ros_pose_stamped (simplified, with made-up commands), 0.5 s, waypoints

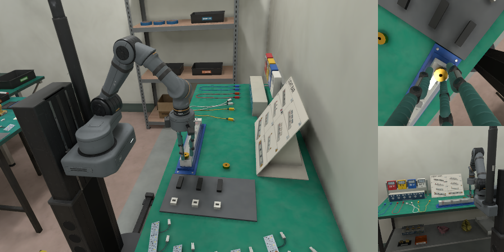R 396 97 85, 0 0 -100, -27 -96 0, 35. Base. Camera 600 -778 734, -17 85 -50, 98 16 -7
pose: {position: {x: 0.3962, y: 0.0970, z: 0.0850}, orientation: {x: 0.991, y: -0.137, z: 0.000, w: 0.001}}
gripper: {position: 0.0353}
base: {forward: 0.0000, left: 0.0000, turn_left: 0.000}

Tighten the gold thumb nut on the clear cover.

pose: {position: {x: 0.3960, y: 0.0992, z: 0.0849}, orientation: {x: 0.963, y: 0.269, z: 0.002, w: 0.004}}
base: {forward: 0.0000, left: 0.0001, turn_left: 0.000}
